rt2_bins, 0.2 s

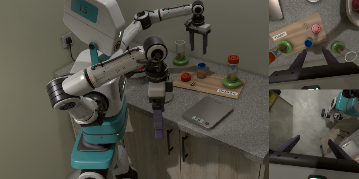R 324 -392 383, 0 0 -100, 0 100 0, 128. L 507 519 168, 2 5 -100, -80 60 1, 69. Base. Camera 386 -1257 1076, -13 83 -54, 99 9 -10

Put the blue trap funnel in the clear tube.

0 128 128 128 128 128 128 0 138 112 111 129 126 128 118 128 128 128
